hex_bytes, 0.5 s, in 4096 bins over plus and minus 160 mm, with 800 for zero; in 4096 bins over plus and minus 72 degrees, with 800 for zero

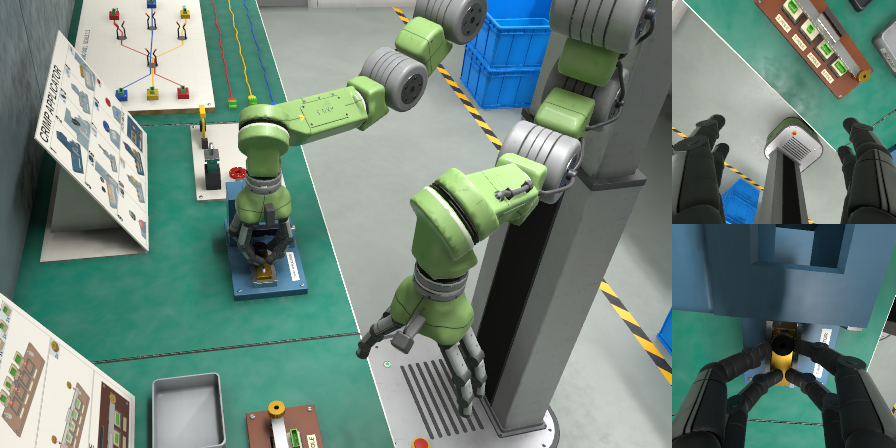R -75 828 940, 0 100 -1, 95 0 32, 23, tips 17 -20 146, 18 19 146, -18 8 145, -18 -9 146. L 154 684 568, 0 100 0, -82 0 57, 126, tips 18 74 147, 18 -74 147, -18 -74 147, -18 74 147. Base. Camera 1681, 4 62 78, 100 -7 0

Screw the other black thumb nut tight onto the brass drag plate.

800800800800800800BFA8187E080480082D80380089C80B80077880D800800800800800800000800800800800800800800800800800800800800800800
